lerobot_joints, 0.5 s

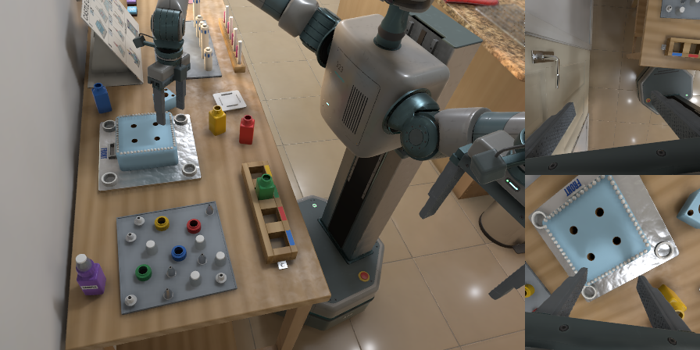R joints 120 49 -117 117 -77 73 -64, 547 -245 1000, 8 6 -99, -79 -60 -10, 83. L joints 15 129 9 98 134 -106 12, 348 522 1305, 0 0 -100, 0 -100 0, 128. Torso joints 660. Base. Camera 768 632 1767, -35 -55 -75, -89 45 9
{"right_j1.pos": 120.3, "right_j2.pos": 48.6, "right_j3.pos": -116.8, "right_j4.pos": 117.3, "right_j5.pos": -76.6, "right_j6.pos": 73.0, "right_j7.pos": -63.9, "right_grip.pos": 65, "left_j1.pos": 15.1, "left_j2.pos": 129.5, "left_j3.pos": 8.7, "left_j4.pos": 98.3, "left_j5.pos": 133.5, "left_j6.pos": -106.0, "left_j7.pos": 12.5, "left_grip.pos": 100, "t1.pos": 659.5, "forward.pos": 0.0, "left.pos": 0.0, "turn_left.pos": 0.0}

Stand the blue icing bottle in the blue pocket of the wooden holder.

{"right_j1.pos": 120.0, "right_j2.pos": 56.1, "right_j3.pos": -119.7, "right_j4.pos": 102.7, "right_j5.pos": -78.0, "right_j6.pos": 74.6, "right_j7.pos": -69.5, "right_grip.pos": 65, "left_j1.pos": 15.0, "left_j2.pos": 129.5, "left_j3.pos": 8.7, "left_j4.pos": 98.3, "left_j5.pos": 133.5, "left_j6.pos": -106.0, "left_j7.pos": 12.5, "left_grip.pos": 100, "t1.pos": 659.3, "forward.pos": 0.0, "left.pos": 0.0, "turn_left.pos": 0.0}
